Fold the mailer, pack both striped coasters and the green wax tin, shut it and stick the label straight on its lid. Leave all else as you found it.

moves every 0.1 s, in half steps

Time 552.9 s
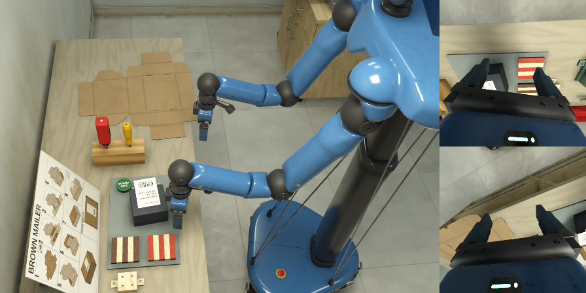C552 R506837528500600500488500401094e580803546 L486841439500600500488500401094e563802445

hold
R500494500 L500494500
R500480500e500482500 L500480500e500482500
R500466500e500464500 L500466500e500464500
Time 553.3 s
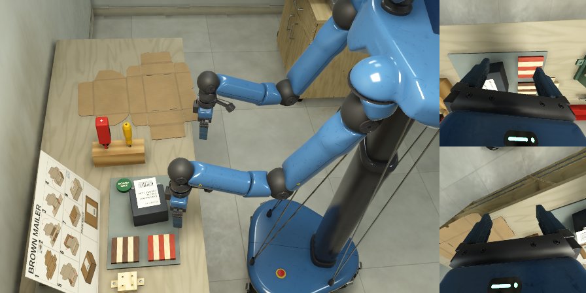C552 R506835528500600500488500401094e579802546 L486839439500600500488500401094e563801445

R500460500e502458501 L502460501e502458501
R502468501e502464501 L502468501e502464501
R502482501e502480501 L502482501e500480500
hold
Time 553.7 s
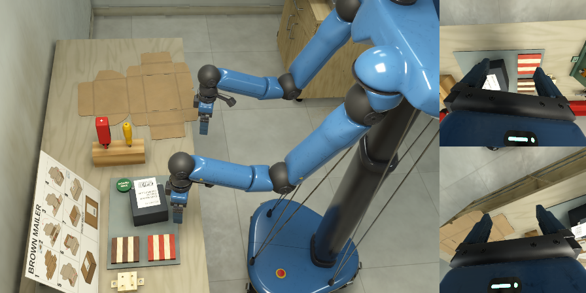C552 R506828528500600500488500401094e580794546 L486832439500600500488500401094e563793445

hold
hold
hold
hold
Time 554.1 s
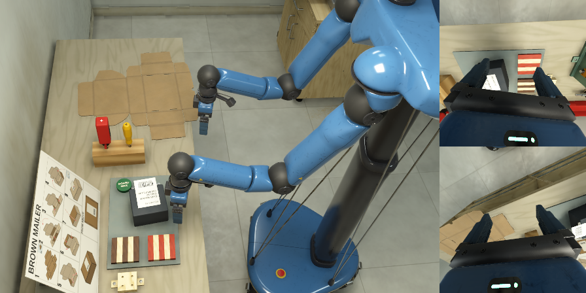C552 R506828528500600500488500401094e580795546 L486832439500600500488500401094e563794445

B501497501
B503492503
B505484505
B508476507
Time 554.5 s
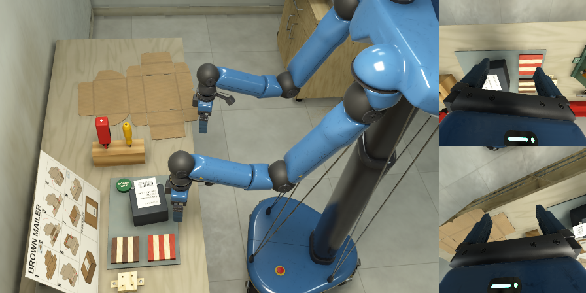C552 R505828530500600500489500401094e578795549 L486832441500600500489500401094e563794448

B510468509
L498498508 B513462512
B515456514
B517451515
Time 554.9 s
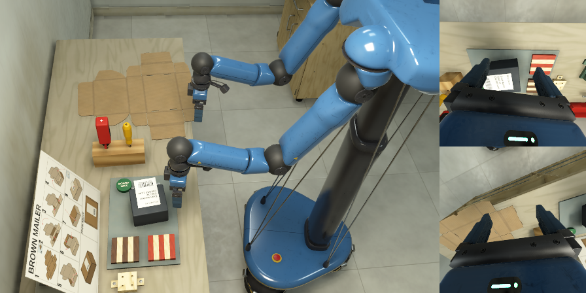C552 R500828543500600500493500400094e573795564 L484832454500600500493500400094e561794463

B518447516
B520443518
B521439519
B522437520
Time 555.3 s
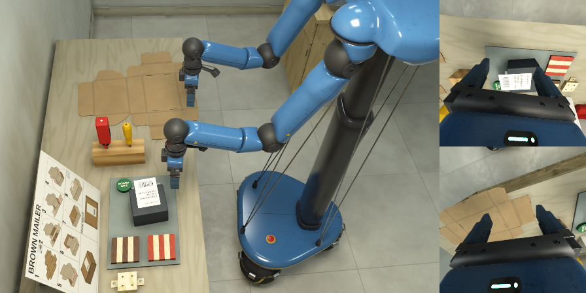C552 R491828565500600500499500400094e563795588 L481832474500600500499500400094e557794485

B522436520
B522435520
B522435520
B522436520
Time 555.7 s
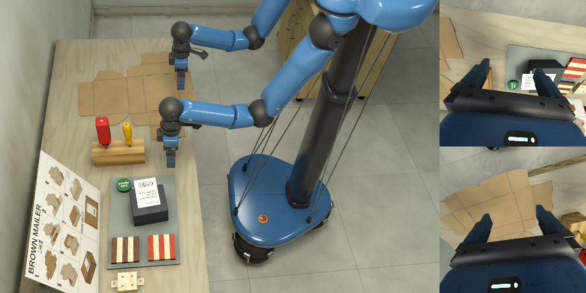C552 R480828586500600500505500400094e551795613 L475832496500600500505500400094e551794511

B521439519
B520442518
B519446517
B517450516
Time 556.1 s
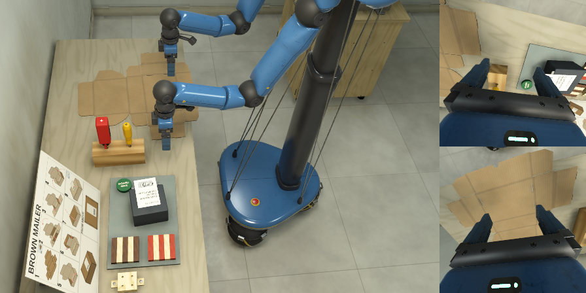C552 R469828605500600500511500401094e538795636 L470832514500600500511500401094e545794534

B515455514
B513461512
B511467510
B509474508
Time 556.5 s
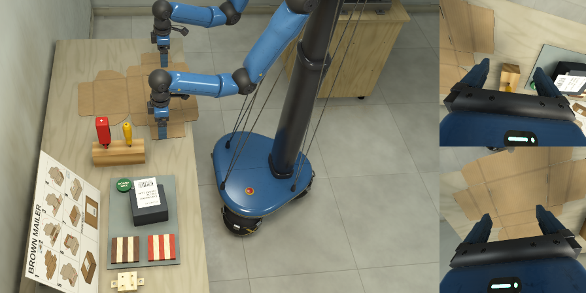C552 R461828616500600500514500401094e529795651 L465832525500600500514500401094e539794549

B506481506
B503489504
hold
hold
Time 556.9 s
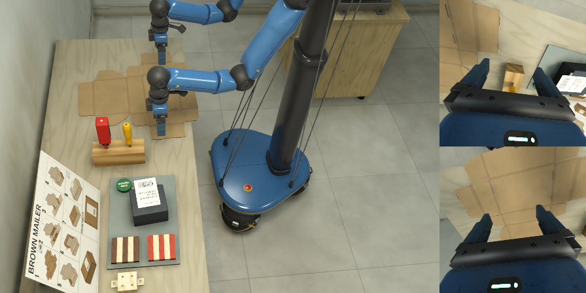C552 R459828619500600500515500401094e526795655 L464832528500600500515500401094e538794554

hold
hold
hold
hold
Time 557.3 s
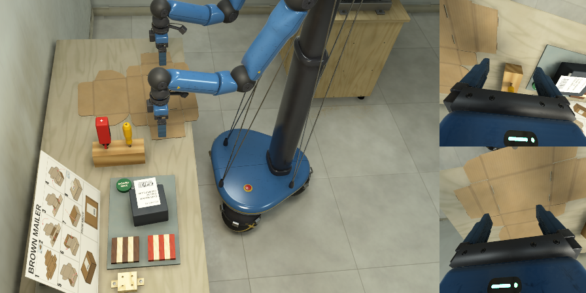C552 R460828618500600500515500401094e526795655 L465832527500600500515500401094e538793553

R507520523497500501460 L511516527501500503460
R518540542496500503460 L529534551503500504460
R526550554496498505460 L540544565502500505460
R527552559496498505500 L543546573502498505500
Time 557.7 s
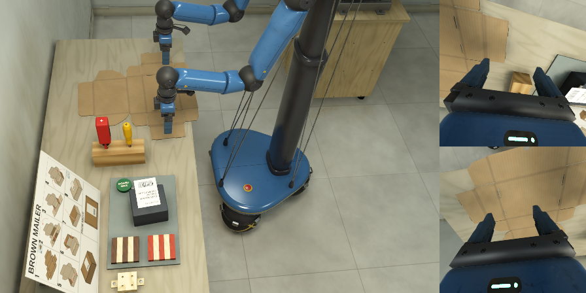C552 R464837627498600497516497401074e533798661 L471840539497600501516502401092e546798558

R528556562496500505463 L544550576502498505500
R526560563496500505500 L544552576504500506460
R524560562496498505500 L541552577504500506500
R524558562496498505500 L539552576504498506500
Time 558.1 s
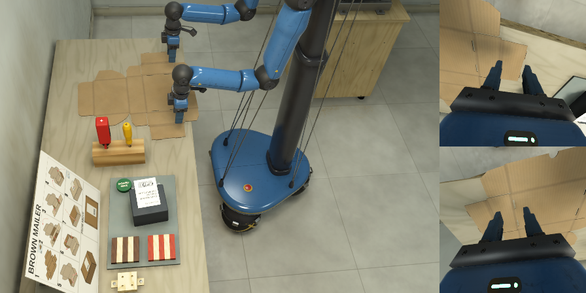C552 R469849640495600494517495402044e547802669 L479850554493600503516504401044e562802565

R525556560497500505500 L541552572504498506500
R525550556497500505500 L540548570505500504500
R521542545 L535538558503500504500
R514534535496500503500 L526530543503500504500
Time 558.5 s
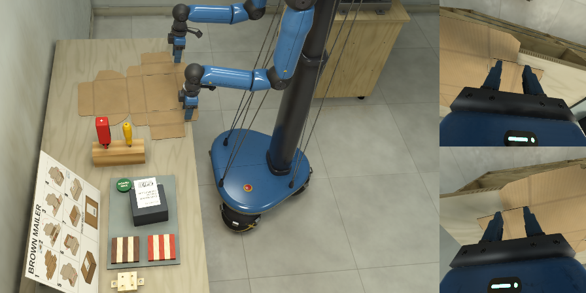C552 R474861653492599491518492402044e557803673 L489861570489599505517507402045e574803567

R509520519 L511516523
hold
L498500499500500500500
R498498499
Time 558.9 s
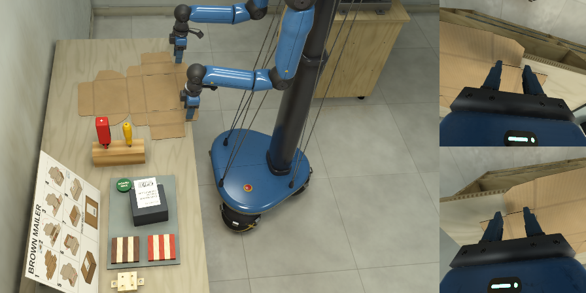C552 R475863654491599490517492402044e559803673 L489863572488599505517507402045e576803567

hold
hold
L502498501
L503498499
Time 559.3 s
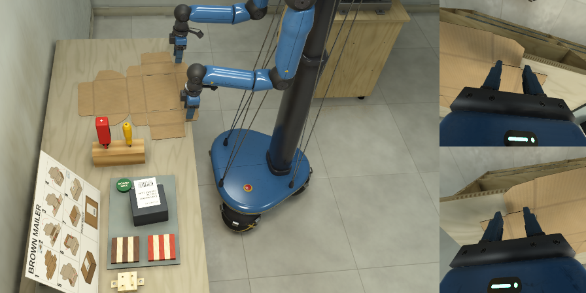C552 R475863654491599490517492402044e559803673 L490862572488599505517507402045e576803567

hold
hold
hold
R502524496 L500526500
R502548496502498501500 L499550497
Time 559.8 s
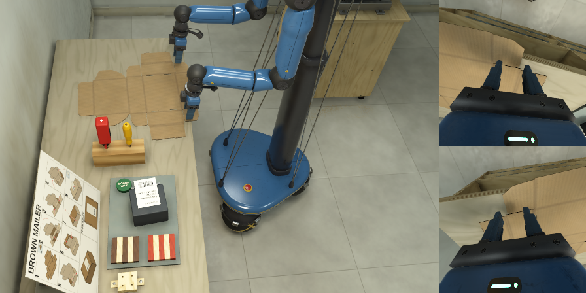C552 R475865654491599490517492402044e559803673 L490865572488599505517507402045e576803567

R501544498 L499546497
R501530498 L500530500
R501514498 L500514500
R501512498
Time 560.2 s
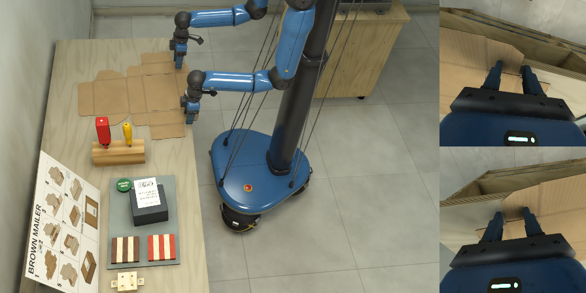C552 R475870654490599491518493402044e558802673 L490870571488599505517507402044e575802567

hold
hold
R503508488 L499510511
R505504480 L498506519
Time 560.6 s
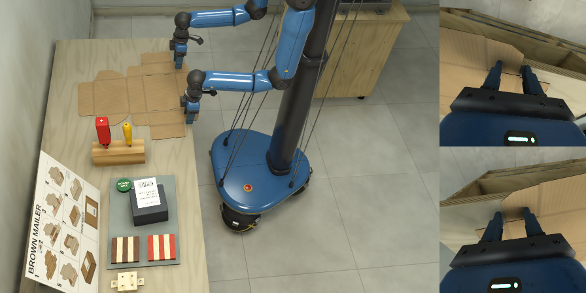C552 R475870653490599493518494402045e558803673 L490870572488599504517506402045e575803567

R505504480 L498504519
R504502486 L497502512
R502496490 L498496508
R502488492 L499488506
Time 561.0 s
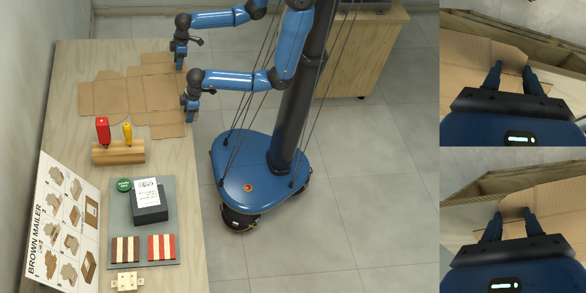C552 R476870652491599493518494402046e559803673 L489870573489599504517506402046e575803567

R502476490494500499500 L498478508506500501500
R503468488492500498500 L497470512508500502500
R503464488486500496500 L497462512512500503500
R504460486482500496500 L498460514519502502500
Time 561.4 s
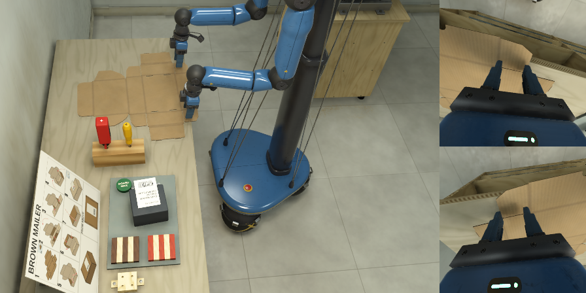C552 R476864650492599487518488402044e559803673 L489864575488599510517512402045e576803567

R504460482478500496500 L498460519524502505500
R505462476474498494500 L495462524526502506500
R504466469476498495500 L495466529522500504500
R505472467482500496500 L495472533519500502500
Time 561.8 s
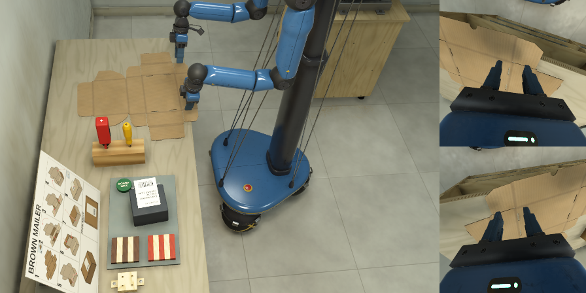C552 R477856645495596471518472406044e559803673 L488857580485595526515528405045e577803567

R507480466486500498500 L494480537515502501500
R507488461490498498500 L493488539511500501500
R509500458 L492500540
R507508457498500499500 L492508545
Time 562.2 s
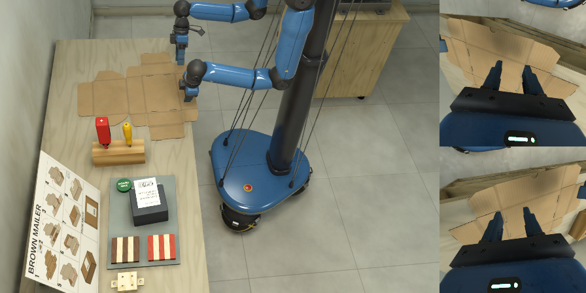C552 R478853637497593462518464409044e558803673 L487853588484592535515537408045e576803567

R509518458 L493516543
R508526460 L492524540
R508530464 L494530537
R506530468 L495532533
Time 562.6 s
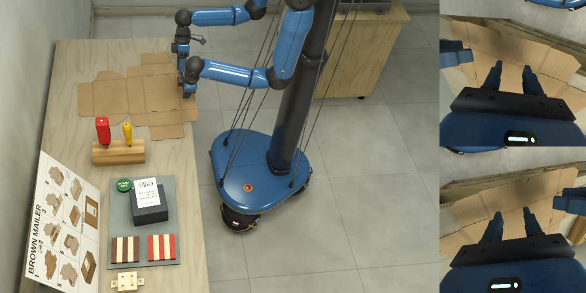C552 R480857628497593462518463409044e558803673 L485857597484592535515537408045e573803567

R506532474 L495532524
R504530482 L496530518
R501522489 L498520510
R496508498 L499508502
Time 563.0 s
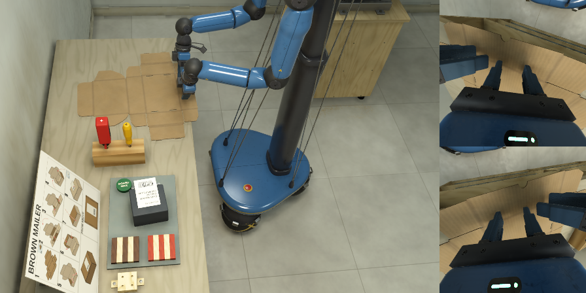C552 R481865622497593462518463409044e557803673 L484865603484592535515537408045e572803567

R487478514 L493480481
R469454528501500503500 L480454462497500501500
R438458533507502508500 L454456447491500505500
R412474532513502510500 L429474440484498506500
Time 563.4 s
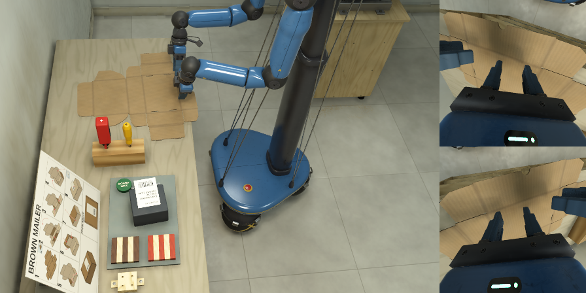C552 R474858627494593464519466408044e553802671 L479858595482593532514535407045e568802567

R399494532515502511500 L416496434482498505500
R396512537516504512500 L416512430481498507500
R397518540516504514500 L417518428480496506500
R400516539516502514500 L421518428480496506500
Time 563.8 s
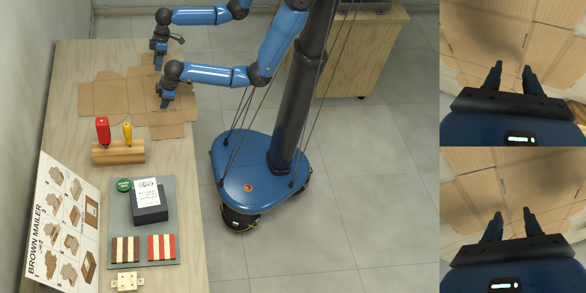C552 R451859635485596475519478404044e537800668 L460859580478596518515522404045e553800567

R404516539516502514500 L425516429481498509500
R409514539516504514500 L428516433482498509500
R424512531513504510500 L438512444484498506500
R441510523509502509500 L453510458488498503500
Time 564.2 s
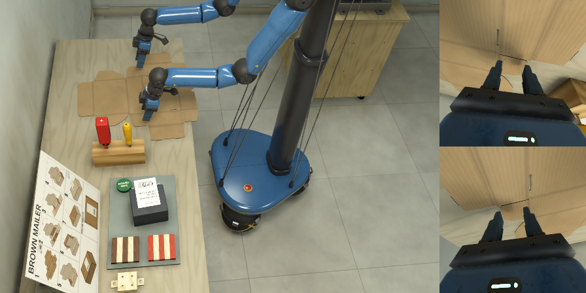C552 R431862643476596486518490402044e523795666 L444863565473596505516510402045e539795565

R467506513 L475506477494498504500
L494500493
hold
hold
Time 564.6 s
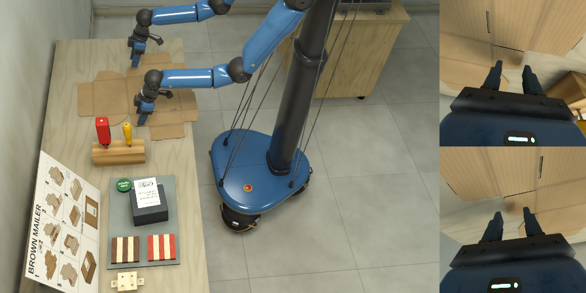C552 R426863645474596488518493402044e519793666 L441863562472596503516507402045e537794565

hold
hold
R498502499 L497502501
R499502497
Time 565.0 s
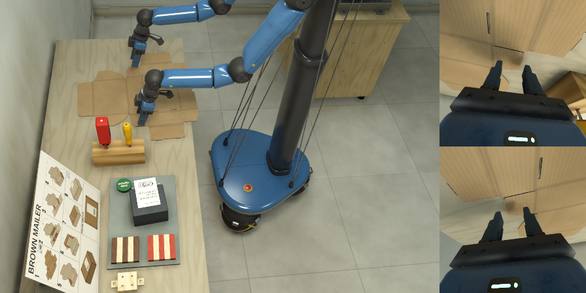C552 R427863645474596488518493402044e519793666 L441863563472596502516507402045e537794565

L500500500
hold
hold
R500518500 L499516497
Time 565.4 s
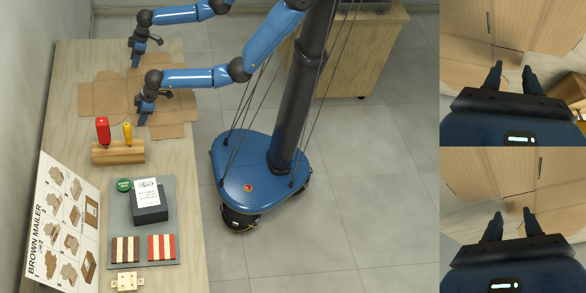C552 R427863645474596488518493402044e519793666 L441863563472596503516507402045e537794565

R498534499 L498534495
R498534499 L498532495
R499524497 L500524500
R502512490 L499512511500502500500
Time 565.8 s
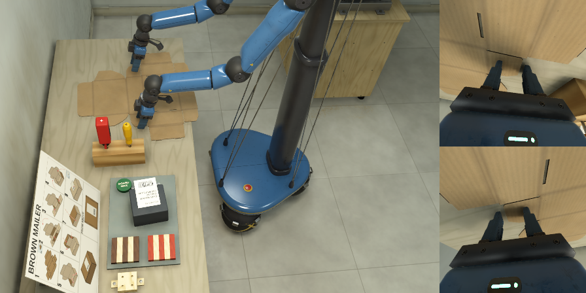C552 R426870645474596488518493402044e517792666 L441870562472596502517507402045e535793565

R506504483 L498506519
R504504482 L498504519
R501502489 L498504514
hold
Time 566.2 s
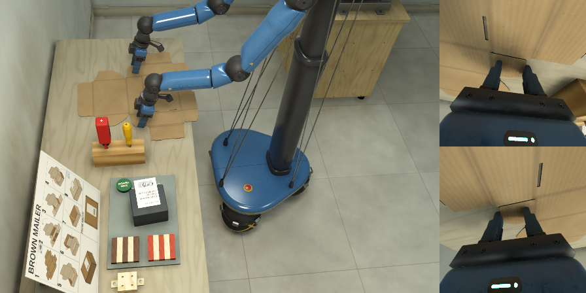C552 R427870642474596489518494402045e518792665 L441870564472596501516506401046e534793565

hold
hold
R500496496 L498496508
R500488496 L498488508
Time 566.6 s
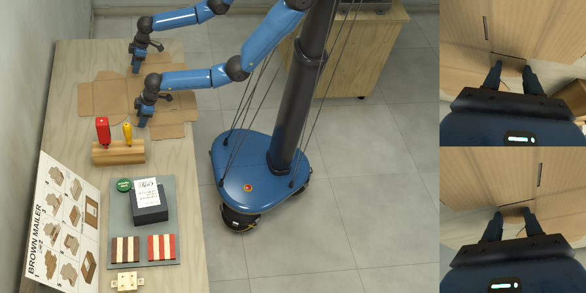C552 R427869643474596489518494402045e518792665 L440869564472596501516506401046e534793565

R502478492496500500500 L498478510504500500500
R502472490494500499500 L498472510506500501500
R502480490 L499480511
L500492509
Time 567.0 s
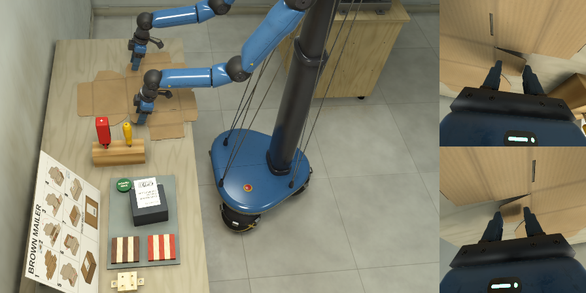C552 R427865642474596488518492402045e519793665 L440865565472596503516508402046e535793565

hold
R501500494
R501496494 L498498508504500500500
R503482488490498498500 L499482513512502503500
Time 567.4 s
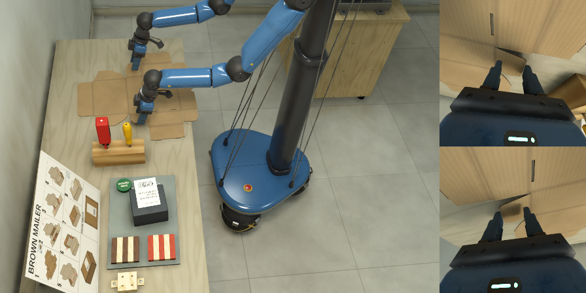C552 R427864642474596487518492402045e519793665 L440864565472596504516509402046e535793565

R505466480480496495500 L497466521520504505500
R506460474474496494500 L496460527525504503500
R505464469473498496500 L495462533527504504500
R507470466476498495500 L494470537525502503500
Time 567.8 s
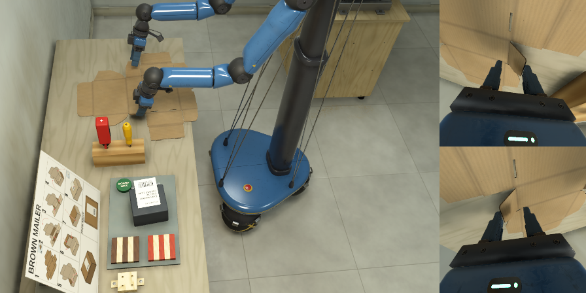C552 R428855637477593471520475405045e519793667 L439855570469593521513526404045e537794564

R507476461478496494500 L495478539522502501500
R508486460483496494500 L493486543517502501500
R507494457488498497500 L492494545513502501500
R509506453492500498500 L493506548
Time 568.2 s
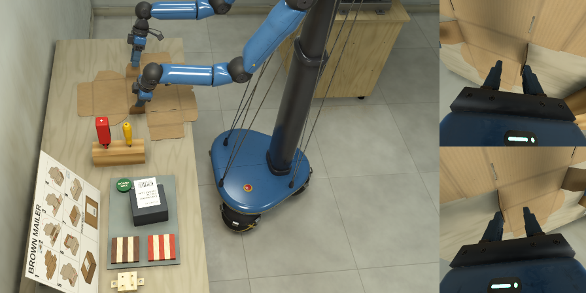C552 R429851628480590461521465409044e519793666 L438851578468590530511535407044e536794564

R509518453 L492518549504502500500
R508532455 L493532548
R507544457 L493544543
R506552463 L493552539
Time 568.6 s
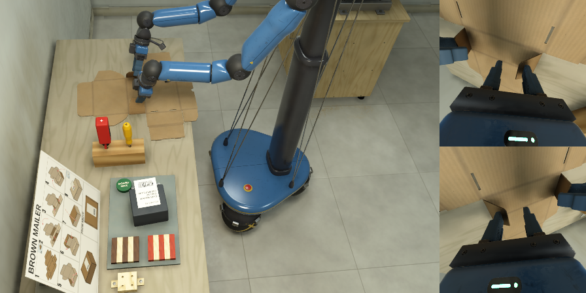C552 R432857619481590460521464409044e519793663 L437857588469590531511536407045e534793567

R499532464 L488532534
R506530474 L496530527
R508526482 L502526519
R507520490 L503518512
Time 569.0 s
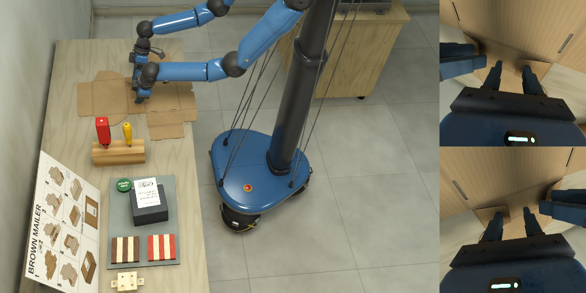C552 R432863614481590460521464409044e518792660 L435863593469590531511536407045e531791569

R504508497 L503508504
R508482515 L513482486
R521458536503500499500 L531458472498500499500
R550458548508500497500 L564458472494498495500
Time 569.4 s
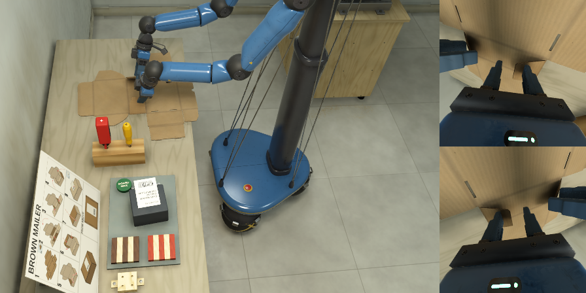C552 R435858618481590462521466408044e522794662 L440858590469590530511535407045e536794569

R576470554515500496500 L592470477488498492500
R587490563518502495500 L604490471485500491500
R584508570518502495500 L602508462484500488500
R578520574518500495500 L598520455484498488500
